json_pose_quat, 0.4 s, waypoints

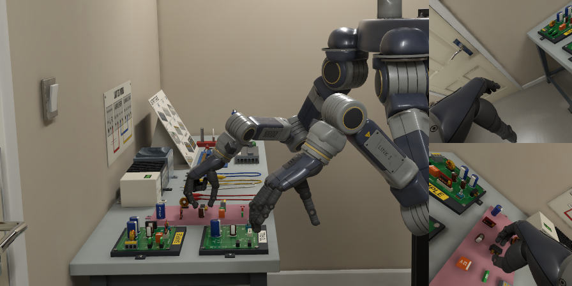R 496 -205 842, 0 0 -100, 99 -17 0, 26, tips 15 26 124, 24 68 126, 7 67 125, -10 40 66, -21 40 59. L 401 430 956, 0 0 -100, -100 0 0, 96, tips 15 12 123, 21 -106 124, 4 -106 125, -13 -107 122, -28 -104 102. Base. Camera 692 1740 1339, -12 -98 -17, -99 13 -3
{"right": {"position": [0.496, -0.205, 0.842], "rotation": [0.000, -0.764, -0.645, 0.003], "gripper": 0.026, "thumb": [0.015, 0.026, 0.124], "index": [0.024, 0.068, 0.126], "middle": [0.007, 0.067, 0.125], "ring": [-0.010, 0.040, 0.066], "little": [-0.021, 0.040, 0.059]}, "left": {"position": [0.401, 0.430, 0.956], "rotation": [0.001, 0.707, -0.707, -0.001], "gripper": 0.096, "thumb": [0.015, 0.012, 0.123], "index": [0.021, -0.106, 0.124], "middle": [0.004, -0.106, 0.125], "ring": [-0.013, -0.107, 0.122], "little": [-0.028, -0.104, 0.102]}, "base": [0.000, 0.000, 0.000]}

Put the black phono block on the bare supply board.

{"right": {"position": [0.496, -0.204, 0.837], "rotation": [0.000, -0.764, -0.645, 0.002], "gripper": 0.023, "thumb": [0.015, 0.028, 0.124], "index": [0.024, 0.064, 0.126], "middle": [0.007, 0.065, 0.125]}, "left": {"rotation": [0.000, 0.707, -0.707, -0.001]}}
